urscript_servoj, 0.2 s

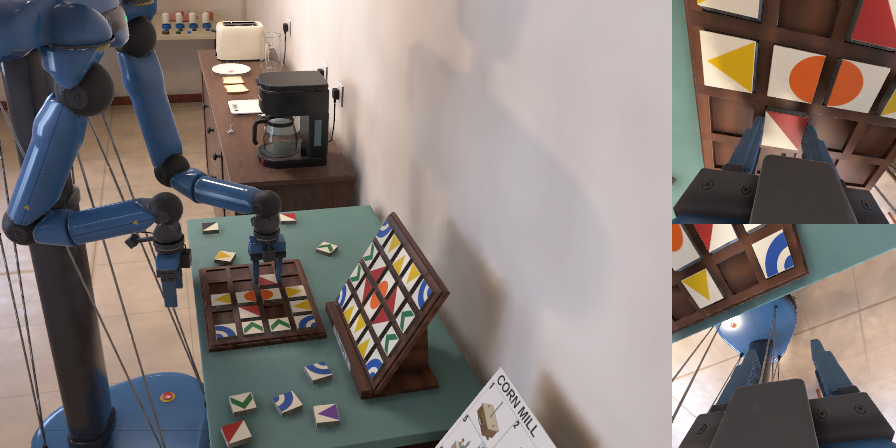R joints 3 -35 141 0 -106 -3, 220 -222 132, 0 0 -100, 0 -100 0, 66. L joints -33 9 85 0 -95 -45, 427 -8 35, -1 0 -100, -98 -20 1, 49. Torso joints 779. Base. Camera 521 -1541 1059, 5 87 -49, 100 -3 4
servoj([0.0467, -0.6053, 2.4526, 0.0005, -1.8454, -0.0505]) # right
rq_move(76) # right
servoj([-0.5719, 0.1611, 1.4857, 0.0011, -1.6531, -0.7935]) # left
rq_move(122) # left
set_torso([0.779])
set_base([0.000, 0.000, 0.0000])

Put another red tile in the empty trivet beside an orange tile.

servoj([-0.5713, 0.1608, 1.4771, 0.0013, -1.6441, -0.7938]) # left
rq_move(148) # left
set_base([0.000, 0.000, 0.0002])
